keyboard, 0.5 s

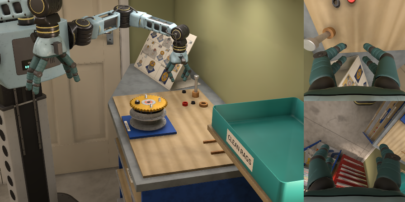R -277 413 1047, 0 100 0, 72 0 69, 112, tips 19 -66 131, 19 66 131, -19 66 131, -19 -66 131. L 125 682 1783, -2 100 4, -98 -1 -18, 40, tips 19 28 131, 19 -29 131, -19 -28 131, -19 29 131. Base. Camera 785, 0 41 91, 100 0 0

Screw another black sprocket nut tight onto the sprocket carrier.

L> d16 f42 w28 i1 q4 x1
